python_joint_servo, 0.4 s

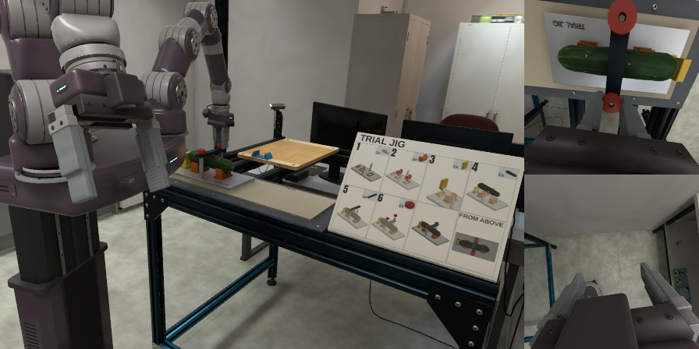R joints 34 -19 24 124 1 23 -23, 336 -374 326, 39 -26 -88, -24 -95 17, 94. L joints 91 40 10 98 1 32 -25, 54 610 127, 1 1 -100, -92 39 -1, 30. Torso joints 922. Base. Camera 593 -724 477, -26 92 -31, 96 28 4
right.servo_j([0.596, -0.330, 0.417, 2.161, 0.011, 0.406, -0.399])
right.gripper.move(0.094)
left.servo_j([1.590, 0.691, 0.170, 1.714, 0.021, 0.559, -0.433])
left.gripper.move(0.030)
torso.move(0.922)
base.move(0.000, 0.000, 0.000)

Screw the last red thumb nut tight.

right.servo_j([0.595, -0.328, 0.418, 2.160, 0.009, 0.405, -0.397])
left.servo_j([1.587, 0.678, 0.187, 1.708, 0.018, 0.555, -1.270])
left.gripper.move(0.020)
